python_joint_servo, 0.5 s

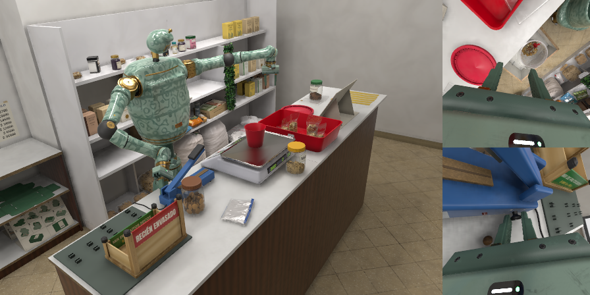R joints 56 59 -101 104 33 -96 93, 445 -433 30, 57 -58 -58, -1 -71 70, 21. L joints 92 77 -80 58 127 -123 -38, 382 666 273, 1 0 -100, -87 -49 -1, 52. Torso joints 529. Base. Camera 1551 -1335 942, -57 69 -44, 79 61 -5
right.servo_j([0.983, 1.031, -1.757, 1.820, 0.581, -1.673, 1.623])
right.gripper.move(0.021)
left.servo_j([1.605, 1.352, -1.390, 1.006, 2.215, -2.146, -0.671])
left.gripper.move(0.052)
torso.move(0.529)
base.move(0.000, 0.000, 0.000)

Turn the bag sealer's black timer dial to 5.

right.servo_j([1.018, 1.177, -1.716, 1.864, 0.580, -1.248, 1.521])
right.gripper.move(0.014)
left.servo_j([1.605, 1.350, -1.390, 1.004, 2.214, -2.146, -0.671])
